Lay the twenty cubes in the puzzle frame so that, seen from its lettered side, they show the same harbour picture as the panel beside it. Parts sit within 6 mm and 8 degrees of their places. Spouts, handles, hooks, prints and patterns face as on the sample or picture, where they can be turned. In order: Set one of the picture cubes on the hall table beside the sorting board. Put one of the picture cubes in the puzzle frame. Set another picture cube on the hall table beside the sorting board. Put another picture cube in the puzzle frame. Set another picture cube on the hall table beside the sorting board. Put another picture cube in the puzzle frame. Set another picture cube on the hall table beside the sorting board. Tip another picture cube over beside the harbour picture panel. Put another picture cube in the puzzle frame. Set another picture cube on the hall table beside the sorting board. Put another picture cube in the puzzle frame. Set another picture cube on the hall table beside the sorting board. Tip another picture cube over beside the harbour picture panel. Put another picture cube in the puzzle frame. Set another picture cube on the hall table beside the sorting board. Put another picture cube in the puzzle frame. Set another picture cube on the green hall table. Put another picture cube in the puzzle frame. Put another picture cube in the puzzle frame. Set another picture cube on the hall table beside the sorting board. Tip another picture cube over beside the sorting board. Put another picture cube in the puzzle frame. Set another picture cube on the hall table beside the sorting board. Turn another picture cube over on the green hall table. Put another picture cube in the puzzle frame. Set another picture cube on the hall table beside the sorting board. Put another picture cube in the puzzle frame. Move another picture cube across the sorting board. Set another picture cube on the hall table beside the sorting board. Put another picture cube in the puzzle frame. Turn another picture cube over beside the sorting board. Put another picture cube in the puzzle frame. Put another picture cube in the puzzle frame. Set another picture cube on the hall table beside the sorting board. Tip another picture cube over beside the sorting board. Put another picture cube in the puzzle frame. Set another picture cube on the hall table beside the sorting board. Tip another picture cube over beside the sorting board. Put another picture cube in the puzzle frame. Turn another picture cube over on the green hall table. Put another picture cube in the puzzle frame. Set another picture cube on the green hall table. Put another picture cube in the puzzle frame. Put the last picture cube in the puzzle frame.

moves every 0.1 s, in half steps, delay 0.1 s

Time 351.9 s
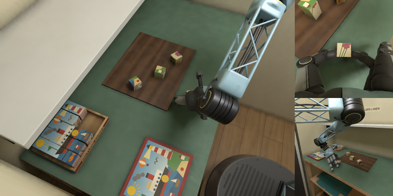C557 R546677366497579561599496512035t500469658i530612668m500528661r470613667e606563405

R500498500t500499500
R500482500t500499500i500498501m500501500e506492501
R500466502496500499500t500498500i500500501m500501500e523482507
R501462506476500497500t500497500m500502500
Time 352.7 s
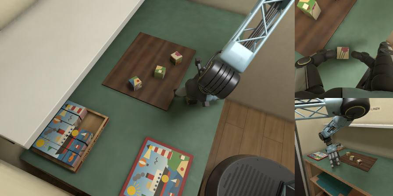C557 R546671367500592539599494512042t500466658i530611668m500532661r470613666e624557410

R496498516446500496500i500505496r500508493
R498498510464500498500i500508494
Ri500508493r500505496
R500500502
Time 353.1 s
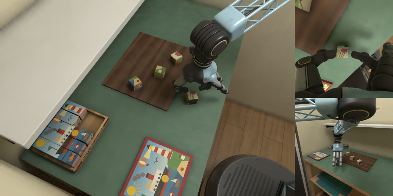C557 R546670369505600503599495514041t500466658i530619662m500531660r470622659e642561413

hold
Ri500504496
hold
hold
Ri500503497
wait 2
R500504492
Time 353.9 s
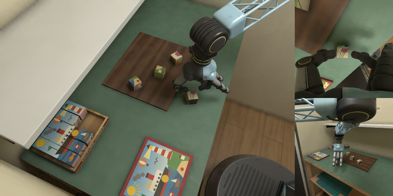C557 R546670369505600501599495514041t500467658i530620661m500531660r470625657e643562413

R499508485i500503497
R499512485
R499512494
R500516498i500503497e505516503
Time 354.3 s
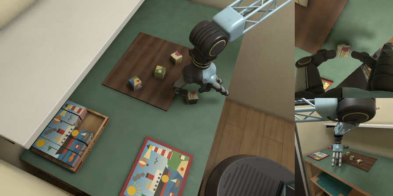C557 R546672367505600501599495514041t500467658i530619662m500531660r470625657e641563413

R500518500t500502500i500506495m500498500
R500516500t500506500m500495500
R500510500500502500500
R500504500m500495500
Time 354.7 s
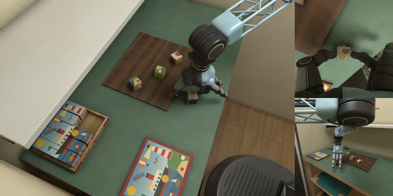C557 R546675367505600501599495514036t500469658i530623659m500528660r470625657e641565413

Rt500499500m500499500
Rt500500499i500498502m500497499r500497502
Ri500496504r500495504
Ri500494505r500495505
R500500500i500495504m500498499r500492506
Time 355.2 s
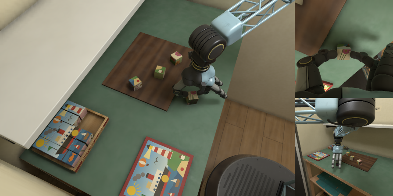C557 R546675367505600501599495514034t500470657i530622660m500527660r470621660e641565413

hold
Ri500496503r500497502
R500498500t500502500i500495503m500497500
R500496500
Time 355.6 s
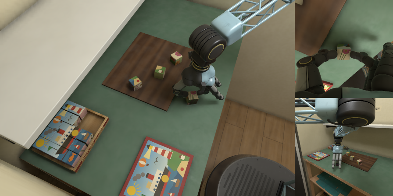C557 R546675367505600501599495514034t500470657i530617664m500527660r470610669e641565413

R500494500i500496503
R499490498502500500500i500497502m500497499
R495482495508500502500t500502500r500505496
R488478483522500503500e456472494
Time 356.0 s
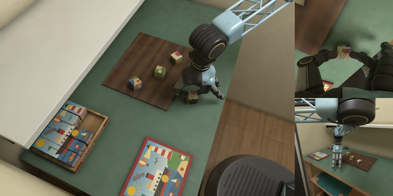C557 R546673367504600502599496513032t500470658i530612667m500526660r470611668e641564413

R479486468542498504500e407464487
R471496458556498505500m500497499e370496478
R465500455564500507500e360552474
R471504458558502507500e369572470
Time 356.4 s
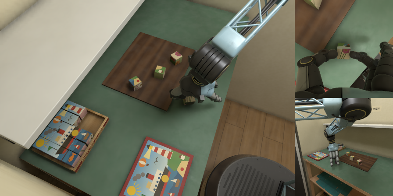C557 R541671362501595530599495513032t500471658i530610668m500526660r470612668e626560411

R477508468546500507500e381536464
R485510478530500505500
R492508490516500502500
R500510490
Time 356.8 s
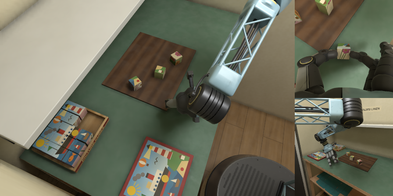C557 R537672357497583555599496511032t500471658i530610668m500526660r470612668e604568404

R503508478
R504512464
R503516462e459494482
R503520468e456482479
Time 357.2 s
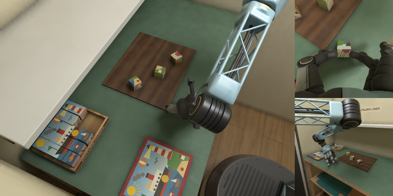C557 R538674352497583556599495511032t500471658i530610668m500526660r470612668e599570402

R502520476
R502518482
hold
hold
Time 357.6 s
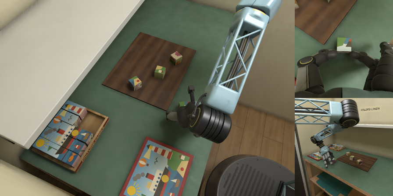C557 R538678348498583556599495511032t500471658i530610668m500526660r470612668e592568399

hold
R500500500m500498499r500503498
Rt500501500m500499500r500501500
Rt500499500m500501500
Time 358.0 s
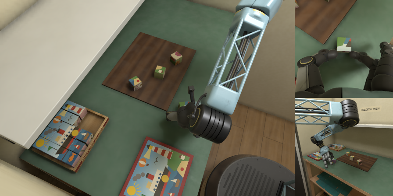C557 R538678348498583556599495511032t500471658i530610668m500526660r470612667e592569399

R500496500
R500482500t500498500m500502500r500498501
R500468500498504501500t500498500m500502500r500497502
R500458502485520501500t500496500i500506496m500504500r500505496
